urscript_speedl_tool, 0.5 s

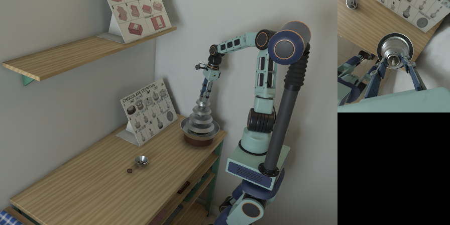R 257 816 1632, -15 99 -3, -21 0 98, 48. Base. Camera 1897, 3 50 87, 100 -6 0

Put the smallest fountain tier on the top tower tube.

speedl(in_tool([0.000, 0.000, 0.000, 0.00, 0.00, 0.00]), a=5)
rq_move(118)
set_base([0.000, 0.000, 0.000])
